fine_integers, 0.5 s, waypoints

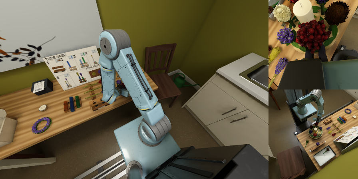R 440 17 100, 49 -69 -53, -82 -57 0, 10. Base. Camera 5 151 696, 52 -27 -81, -47 -88 0
43957,1670,10018,21417,-11146,11858,1050,0,0,0

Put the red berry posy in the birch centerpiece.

43996,1695,8711,21421,-11136,11852,30,3,18,1
